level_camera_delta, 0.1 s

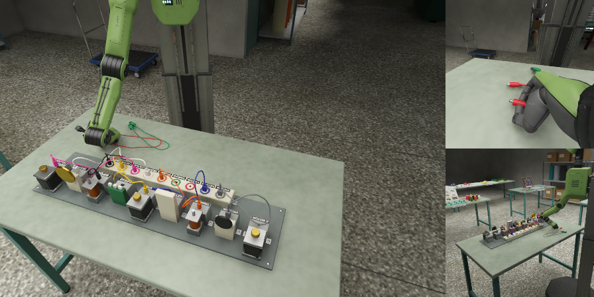R -540 800 961, -44 86 26, 44 -4 90, 2, tips 19 34 105, 18 57 108, 7 44 68, -9 40 60. Base. Camera 796, -1 66 75, 100 1 0

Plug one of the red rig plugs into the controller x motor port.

R500490501502500500498t500513494i503486492m500500498r499501498 B500500500
